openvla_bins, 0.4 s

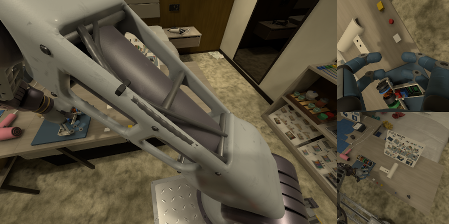R -362 31 548, 25 33 91, -34 91 -24, 34, tips 19 -27 132, 18 23 130, -18 23 130, -18 -23 130. Base. Camera 559, 0 -63 -78

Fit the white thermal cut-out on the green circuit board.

149 133 125 115 150 219 62 128 128 128 128 128 128 128 128 128 128 128 128 128 128 128
